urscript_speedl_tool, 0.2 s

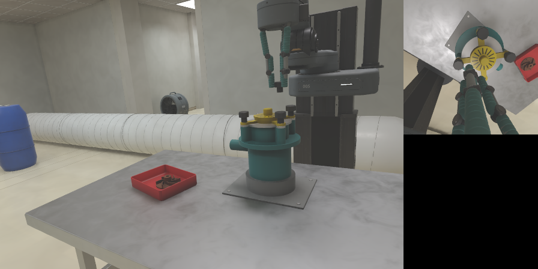R 204 49 719, 1 100 0, -67 0 -74, 25. Camera 1104, -2 23 97, 100 9 0

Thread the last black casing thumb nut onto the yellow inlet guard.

speedl(in_tool([-0.218, -0.017, 0.071, 0.02, -0.03, -1.14]), a=5)
rq_move(223)
